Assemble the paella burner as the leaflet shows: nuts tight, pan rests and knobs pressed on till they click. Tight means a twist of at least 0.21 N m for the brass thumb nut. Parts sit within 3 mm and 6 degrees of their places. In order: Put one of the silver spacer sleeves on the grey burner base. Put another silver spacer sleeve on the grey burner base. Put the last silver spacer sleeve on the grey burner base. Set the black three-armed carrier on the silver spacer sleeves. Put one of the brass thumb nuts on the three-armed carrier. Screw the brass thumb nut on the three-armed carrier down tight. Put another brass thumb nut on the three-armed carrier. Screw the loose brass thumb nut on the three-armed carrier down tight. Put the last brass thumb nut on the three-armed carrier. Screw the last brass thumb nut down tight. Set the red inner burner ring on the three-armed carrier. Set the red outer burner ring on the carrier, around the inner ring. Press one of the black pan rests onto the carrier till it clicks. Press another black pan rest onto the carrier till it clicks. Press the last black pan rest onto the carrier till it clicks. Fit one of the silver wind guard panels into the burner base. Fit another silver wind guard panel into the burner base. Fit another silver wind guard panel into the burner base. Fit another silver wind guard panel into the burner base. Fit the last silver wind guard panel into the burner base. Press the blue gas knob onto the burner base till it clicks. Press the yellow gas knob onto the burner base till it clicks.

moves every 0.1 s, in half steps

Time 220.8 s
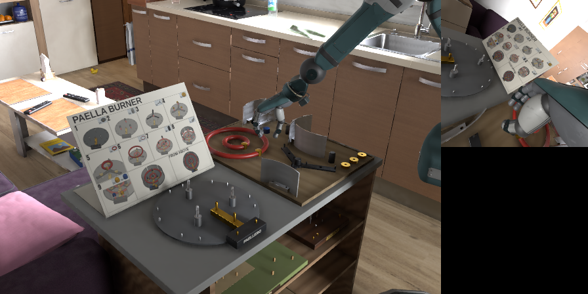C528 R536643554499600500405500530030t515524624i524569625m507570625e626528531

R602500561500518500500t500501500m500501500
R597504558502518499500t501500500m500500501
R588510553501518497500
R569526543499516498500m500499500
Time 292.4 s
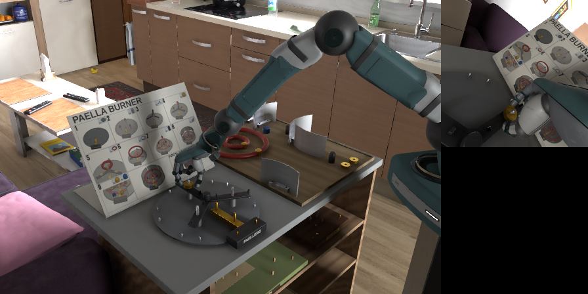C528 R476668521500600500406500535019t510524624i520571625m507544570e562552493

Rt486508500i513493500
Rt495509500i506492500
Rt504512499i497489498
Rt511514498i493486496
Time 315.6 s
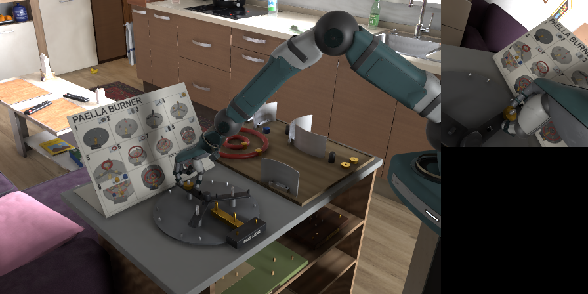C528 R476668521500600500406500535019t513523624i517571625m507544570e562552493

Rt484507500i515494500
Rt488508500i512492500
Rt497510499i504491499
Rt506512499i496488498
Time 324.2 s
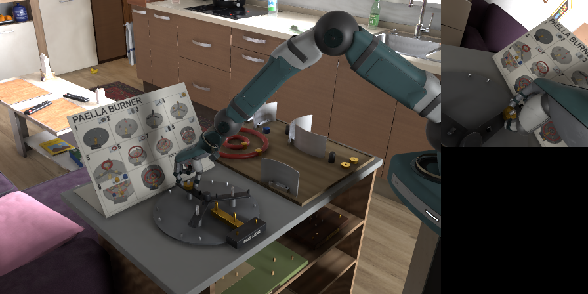C528 R475668521500600500406500535013t512528625i518567625m506545569e562552493

Ri497486496
Rt504499499i497501499
Rt502496500i498504500
Rt501496500i499504500
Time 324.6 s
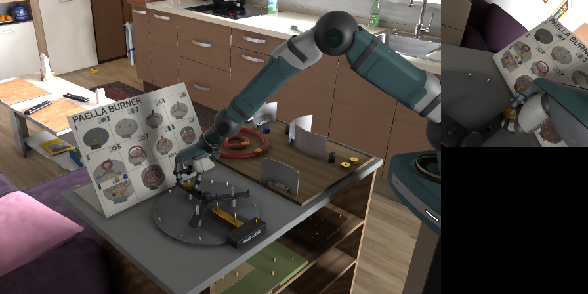C528 R476668521500600500406500535017t516525624i514570625m506545569e562552493

Rt495497500i504503500
Rt488501500i512499500
Rt483506500i516494500
Rt485509500i514492500
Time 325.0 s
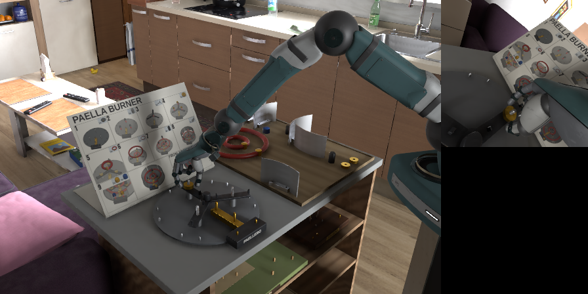C528 R476668521500600500406500535017t505525625i526570625m506545569e562552493

Rt494510499i506491499
Rt504512499i497489498
Rt511514498i493486496
Rt512508499i493490497
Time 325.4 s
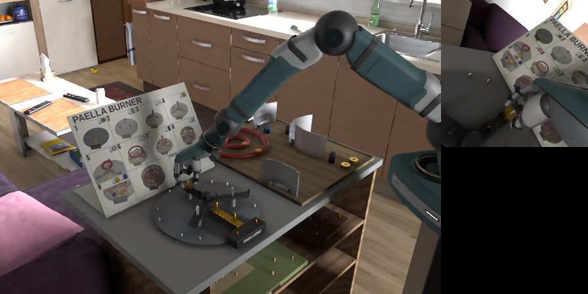C528 R476668521500600500406500535002t500535624i531560625m506545569e562552493

Rt512508499
Rt512508499i493491497
Rt512509498i493490496
Rt514510497i493490496
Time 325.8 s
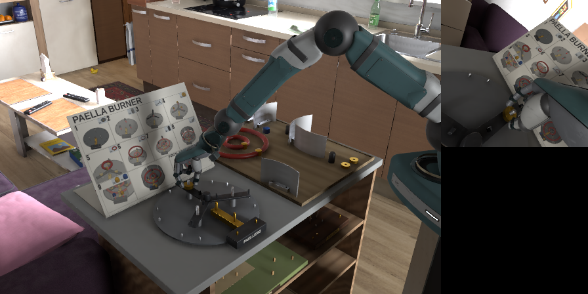C528 R475668521500600500406500535007t503532624i526563625m506545569e562552493

Rt514511496i493490495
Rt514512496i493489496
Rt514513496i494488496
hold
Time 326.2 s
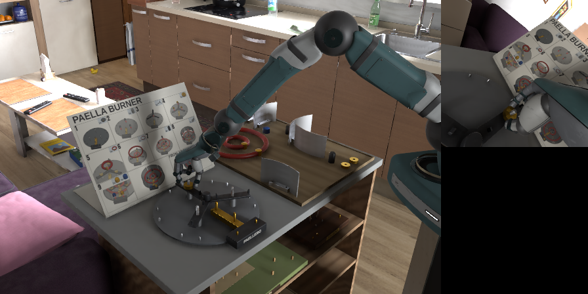C528 R475668521500600500406500535012t510528624i518567625m506545569e562552493

Rt507499500i496501500
Rt506497500i497503500
Rt505496500i498505500
Rt499497500i501503500
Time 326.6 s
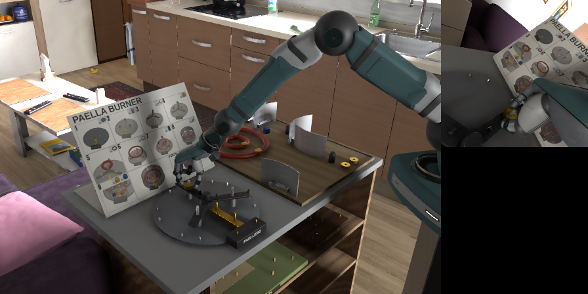C528 R475668521500600500406500535018t517525624i515571625m506545569e562552493

Rt491499500i508501500
Rt484504500i515496500
Rt483508499i516492499
Rt490509499i510491499
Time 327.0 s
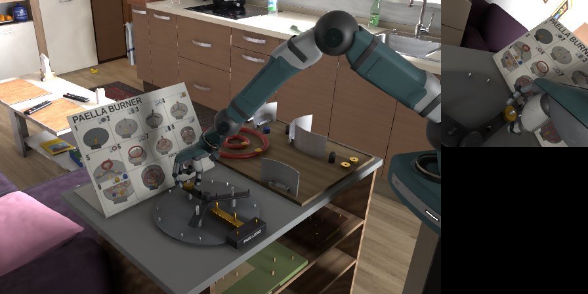C528 R476668521500600500406500535012t499529624i531566625m506545569e562552493

Rt500511500i500490499
Rt509513499i494488497
Rt511514498i492487496
Rt512508499i494490497
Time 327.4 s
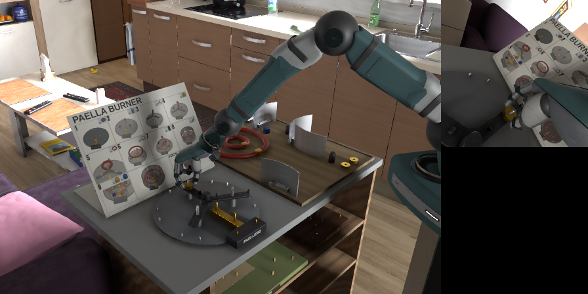C528 R476668521500600500406500535002t500536624i530560625m506545569e562552493

Ri493491497
Rt513508498
Rt514508498i492491496
Rt516509497i493490496
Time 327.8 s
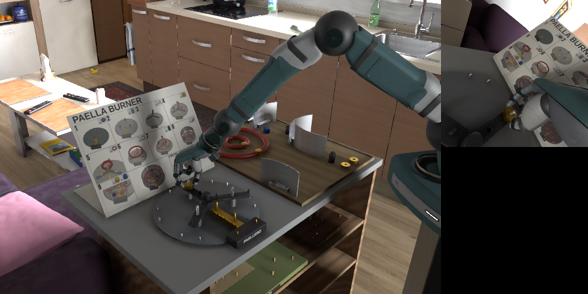C528 R475668521500600500406500535007t501532624i525563625m506545569e562552493

Rt517510497i493490496
Ri493489496
Rt517513496
hold
